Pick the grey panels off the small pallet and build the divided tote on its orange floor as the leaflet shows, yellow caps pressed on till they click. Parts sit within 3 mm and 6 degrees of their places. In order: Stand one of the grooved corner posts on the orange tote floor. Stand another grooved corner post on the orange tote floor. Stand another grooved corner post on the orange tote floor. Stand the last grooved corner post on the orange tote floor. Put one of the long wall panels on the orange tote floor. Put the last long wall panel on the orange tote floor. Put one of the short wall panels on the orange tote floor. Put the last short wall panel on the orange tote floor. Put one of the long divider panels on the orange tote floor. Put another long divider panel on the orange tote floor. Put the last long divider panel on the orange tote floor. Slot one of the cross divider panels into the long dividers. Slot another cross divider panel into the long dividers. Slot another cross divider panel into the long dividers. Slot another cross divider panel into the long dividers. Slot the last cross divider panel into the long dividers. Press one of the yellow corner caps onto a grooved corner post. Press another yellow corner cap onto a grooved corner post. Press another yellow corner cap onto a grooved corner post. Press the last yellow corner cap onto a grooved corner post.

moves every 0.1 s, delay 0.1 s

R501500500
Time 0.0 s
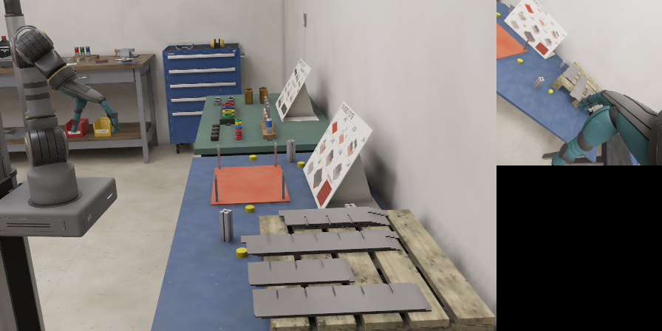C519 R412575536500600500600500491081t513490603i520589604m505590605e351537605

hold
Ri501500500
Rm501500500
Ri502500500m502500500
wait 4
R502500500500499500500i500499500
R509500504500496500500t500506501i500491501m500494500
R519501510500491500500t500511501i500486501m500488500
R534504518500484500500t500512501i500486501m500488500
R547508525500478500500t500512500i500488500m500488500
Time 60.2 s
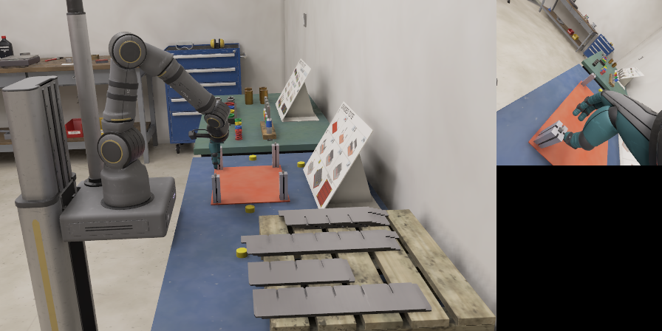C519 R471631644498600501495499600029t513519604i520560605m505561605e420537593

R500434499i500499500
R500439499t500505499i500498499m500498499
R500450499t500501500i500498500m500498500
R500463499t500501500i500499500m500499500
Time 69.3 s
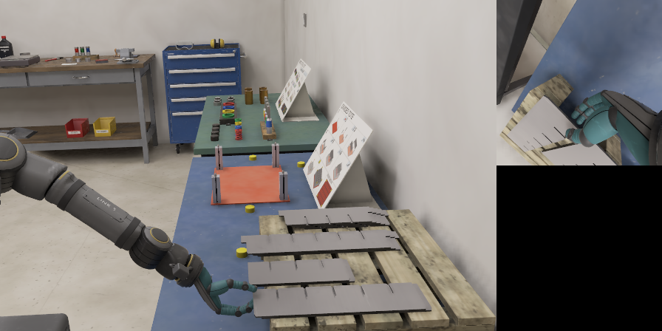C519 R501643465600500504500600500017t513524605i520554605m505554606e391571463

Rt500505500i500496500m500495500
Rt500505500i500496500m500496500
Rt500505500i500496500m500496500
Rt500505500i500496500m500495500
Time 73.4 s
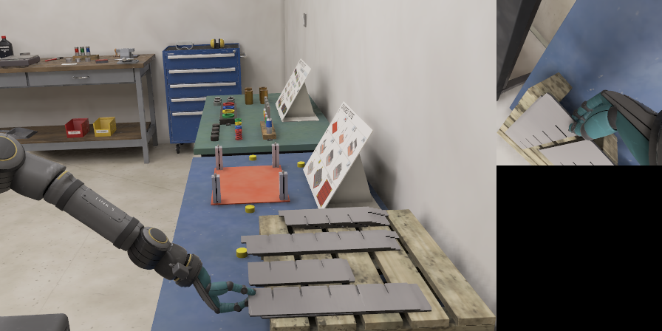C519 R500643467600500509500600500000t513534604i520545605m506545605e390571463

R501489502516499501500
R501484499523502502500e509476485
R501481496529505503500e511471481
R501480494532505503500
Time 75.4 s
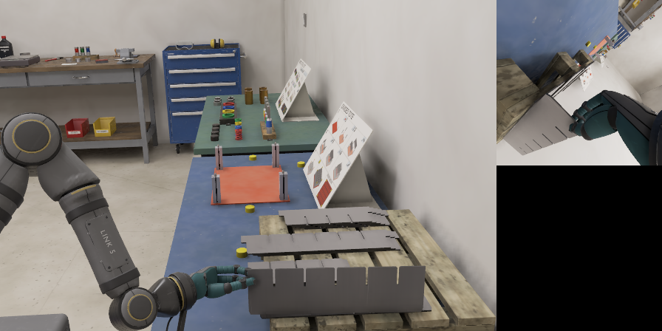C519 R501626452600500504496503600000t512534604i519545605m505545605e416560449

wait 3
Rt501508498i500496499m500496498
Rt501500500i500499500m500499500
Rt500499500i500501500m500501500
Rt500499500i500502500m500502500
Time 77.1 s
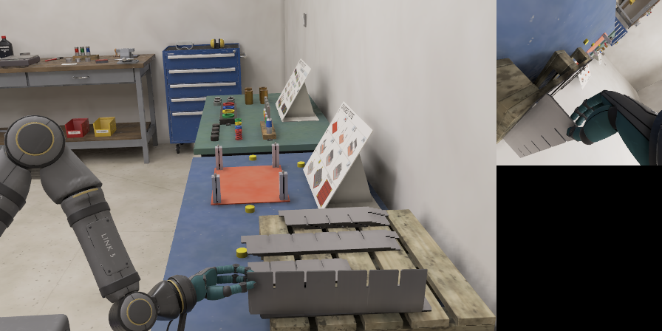C519 R501626451600500504496500600011t512527605i520551606m506551605e416560449

R507498500500501514500
R510497500500501521500
R513496500500501527500
R514495500499502530500
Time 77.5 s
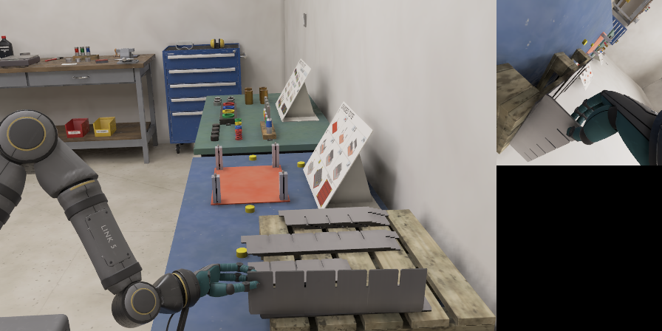C519 R503626451599516504496499600011t512527605i520551606m506551605e413555445

R515495499499502531500e494476472
R516495498499502531500
R519494497499502531500
R522495498499502531500
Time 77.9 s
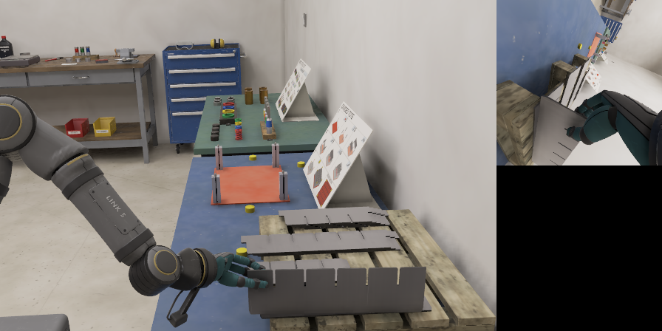C519 R507626452589545502498499600011t512527605i520551606m506551605e412549438

R528495498499502528500
R536498498499502524500
R543500497499501519500e537532513
R546502498500501516500e542539513
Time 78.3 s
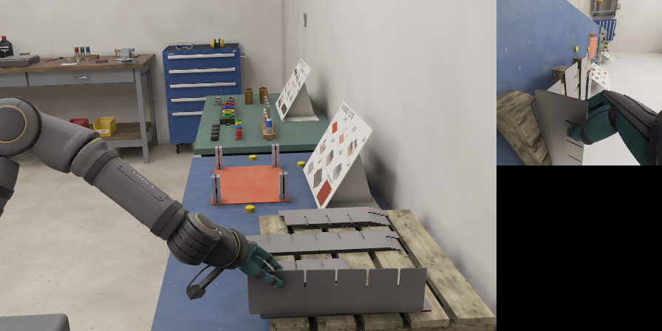C519 R515625451571570500500500600011t512527605i520551606m506551605e418551436

R546502498500501514500e543545511
R546502499501500513500e545546501
R542502499500500512500e542545493
R536502500501500510500e537541488
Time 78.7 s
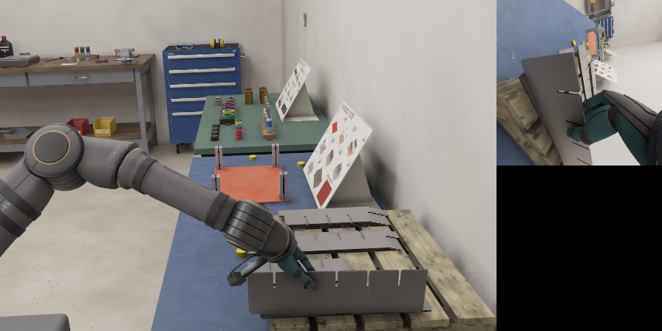C519 R532626451556583499501500600011t512527605i520551606m506551605e435568439

R525502500t500506500i500494500m500495500e526531490
R514501500501500503500
Rt500506500i500493500m500494500
Rt500506499i500494499m500494499
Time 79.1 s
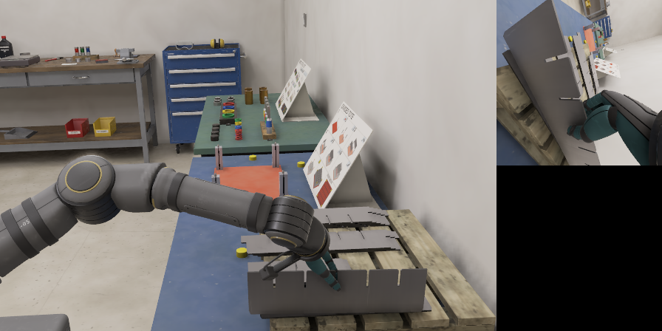C519 R539627451550587500501500600003t512532605i520547606m506547606e442576436

Rt501503499i500497499m500499499
Rt501508497i499496498m499498498
R500495499t502514494i498494497m499496497
R500487499i498493497m499495497
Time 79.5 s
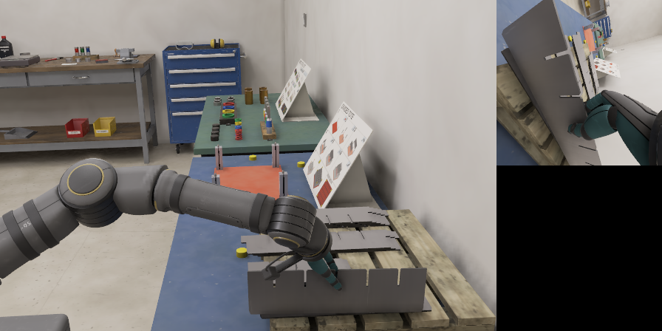C519 R539627451550587500501500600000t513533605i520545606m506546605e442576436

R500475499t501513495i498492497m500494497
R499465500
R499462499
R499466499
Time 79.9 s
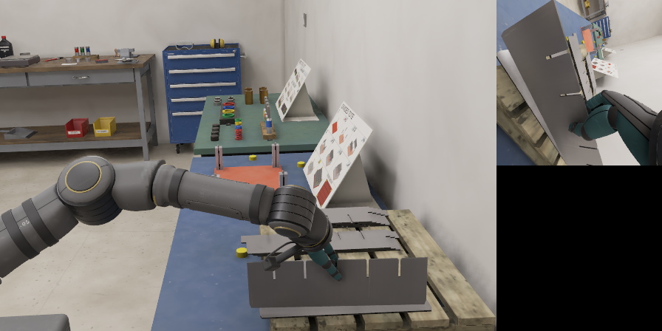C519 R540621451550587500501500600000t513534604i520545606m506545605e441574435

R500476499
R500485499
hold
hold
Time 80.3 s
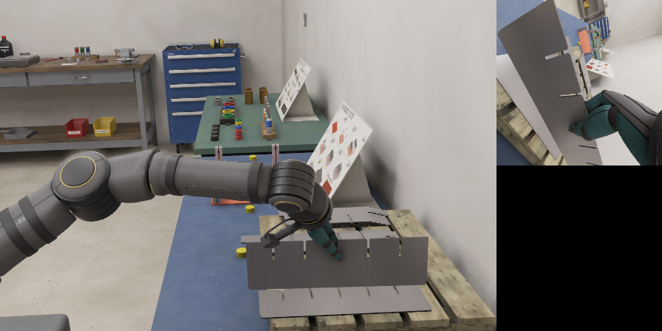C519 R539613451550587500501500600000t513534604i520545606m506545605e441572434

hold
hold
hold
hold
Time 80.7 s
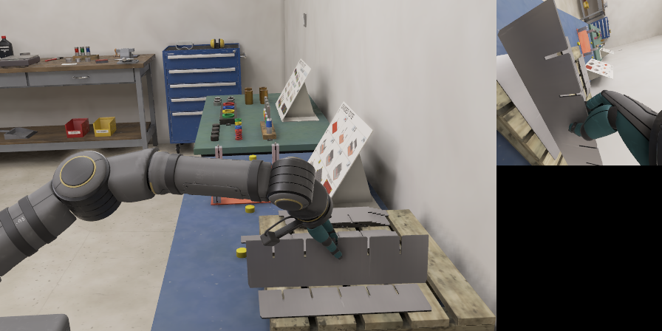C519 R539612451550587500501500600000t513534604i520545606m506545605e441572434

R499499499
hold
hold
R499499500
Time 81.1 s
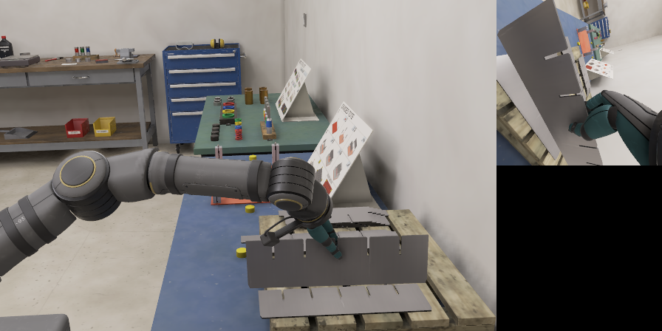C519 R539612451550587500501500600000t513534604i520545606m506545605e441572434

hold
hold
hold
R492492498
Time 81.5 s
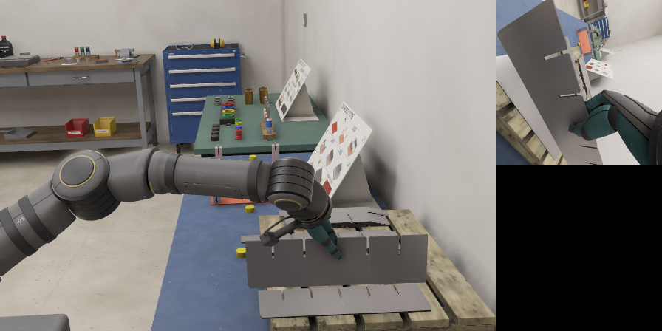C519 R539612451550587500501500600000t513534604i520545606m506545605e441572434

R483483498
R470471497
R460461497e463463510
R453455497e456459508
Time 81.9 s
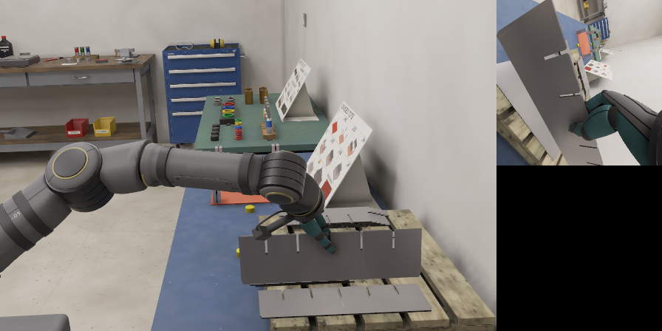C519 R534607451550586500501500600000t513534604i520545606m506545605e434565437

R449452497e452459503
R448451496
R447450496
R447450496
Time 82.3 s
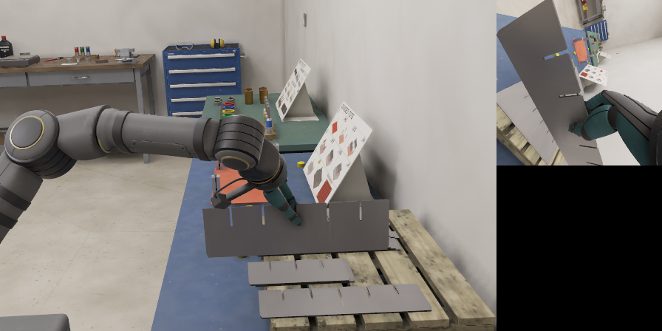C519 R518592450551586500501500600000t513534604i520545606m506545605e418552438

R447450496
R447450496
R447451495
R448451495
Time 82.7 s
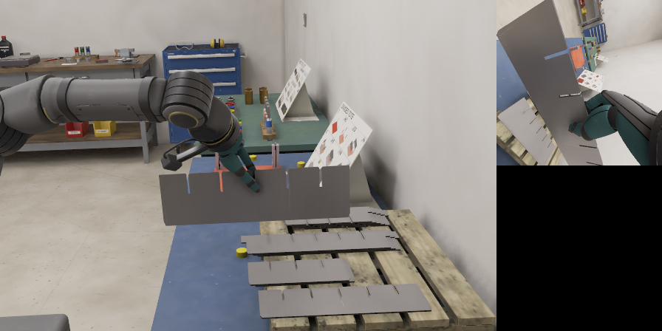C519 R502577449551586500501500600000t513534604i520545606m506545605e405546436

R448451495
R450451496
R452454497
R461462497
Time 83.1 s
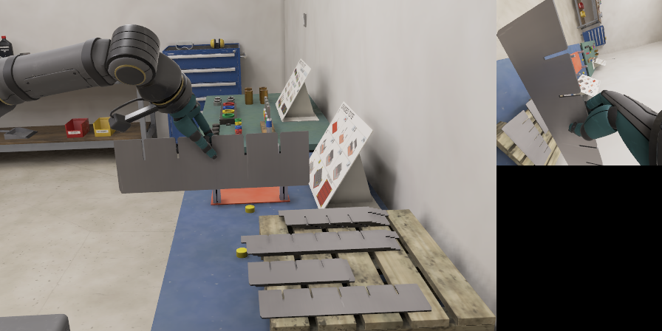C519 R486562448550586500501500600000t513534604i520545606m506545605e391543435

R471471498
R483482498
hold
hold
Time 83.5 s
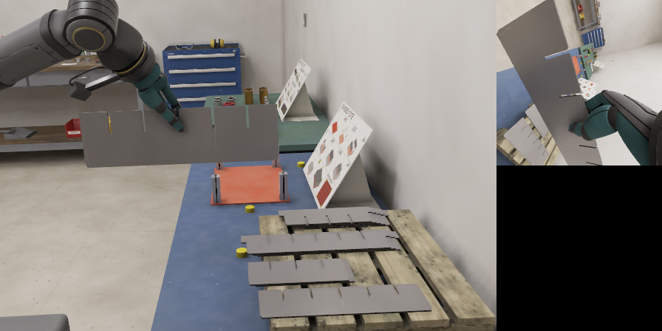C519 R475552448550586500501500600000t513534604i520545606m506545605e385544436

hold
hold
hold
hold
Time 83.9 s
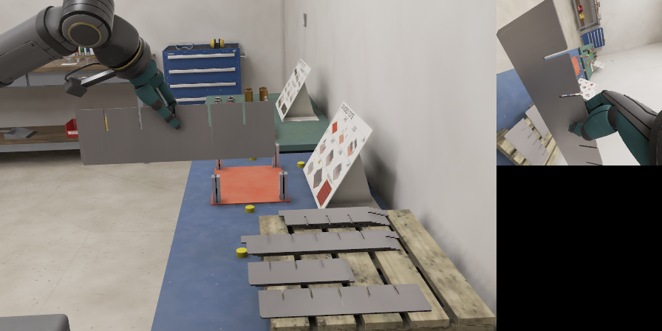C519 R474551448550587500501500600000t513534604i520545606m506545605e385544436

R501499499
hold
hold
R501499499 B500501500
B500506500
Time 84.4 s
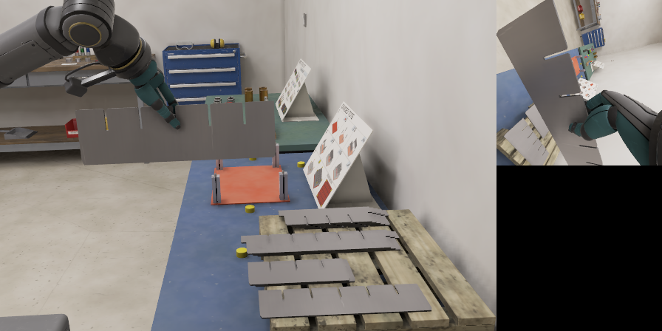C519 R474551448550587500501500600000t513534604i520545606m506545605e385544436

B500513500
B500521500
Rm499495498 B500528500
B501535500
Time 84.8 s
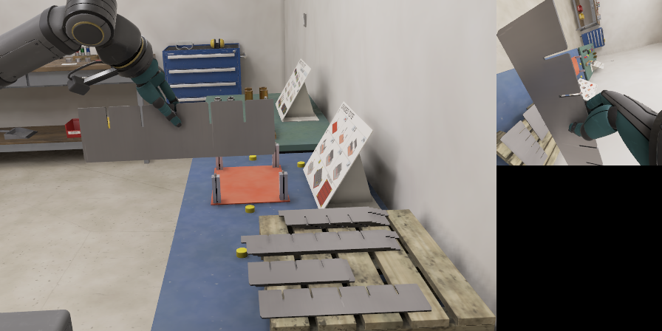C519 R474551452550587500501500600000t513534604i520545606m506545605e385544441

B501541500
B501547500
B500552500
B500557500
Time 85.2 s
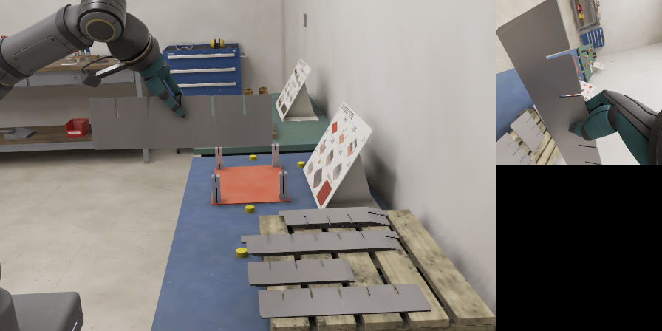C519 R473551469550587500501500600000t513534604i520545606m506546605e384544457

B501562500
B501566500
B501569500
B501571501
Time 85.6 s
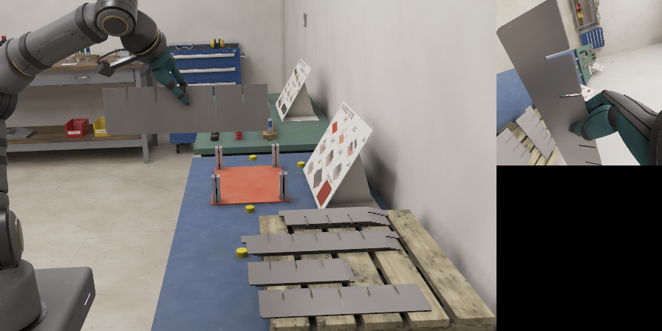C519 R472551499550587500501500600000t513534604i520545606m505546605e383544490

B501573501
B501575500
B501575500
B501575500
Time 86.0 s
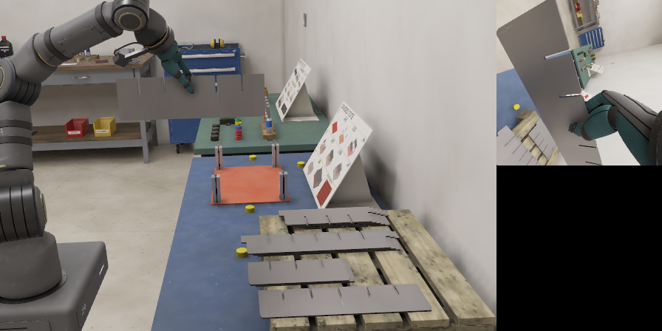C519 R471551526550587500501500600000t513534604i520545606m505546605e382544514

B500574500
B500572500
B501569500
Rt500512496i498492497 B501567500
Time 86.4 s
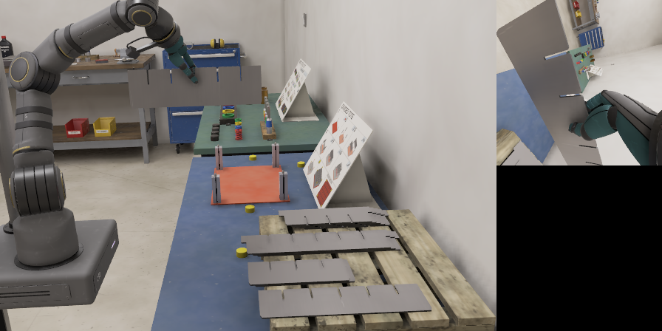C519 R469551561550587500501500600000t513534604i520545606m505546605e380544552

B501563500
B501559500
B501554500
B500549500
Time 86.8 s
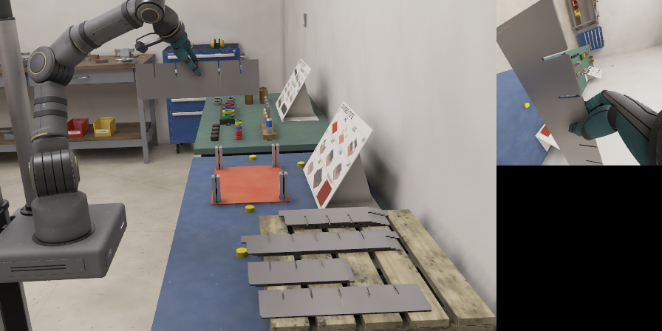C519 R468551587550587500501500600000t512534604i520544606m506546605e379544577

B500542500
B500536500
B501530500
B501523500
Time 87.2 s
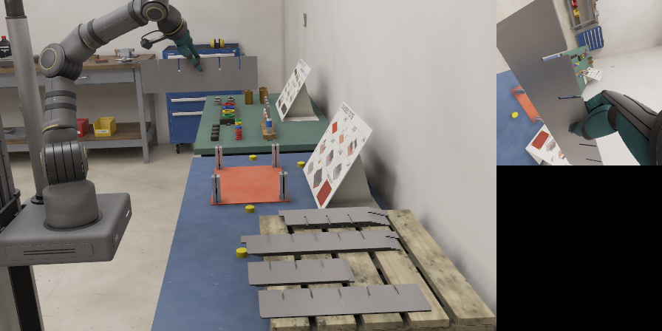C519 R467551602550587500501500600000t512534604i520544606m506546605e378544590

B500516500
B500508500
R500499498 B502502500
B510500500
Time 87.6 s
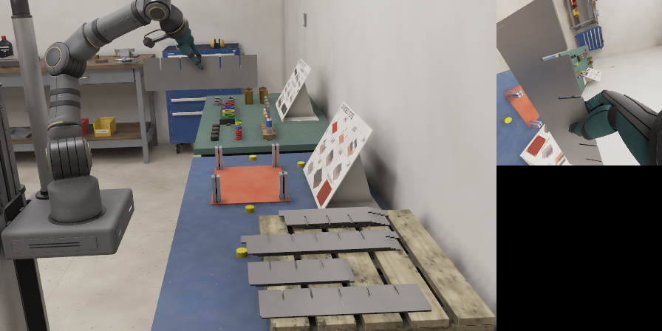C519 R467551610550587500501500600000t512534604i520544606m506546605e378544597

B522500500
B534500500
B543499500
B552499500
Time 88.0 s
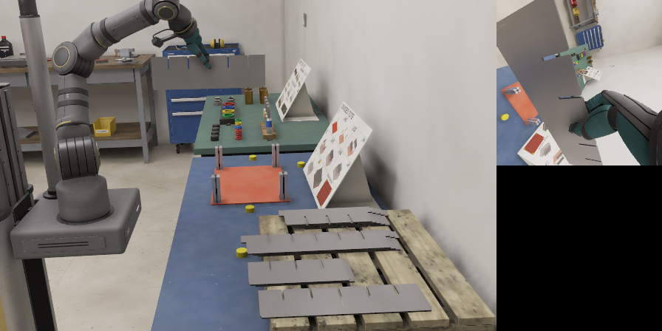C519 R475551610550586500501500600000t512534604i520544606m506546605e386544598

Rt502512495 B559499500
B565499500
B568499500
B568500500
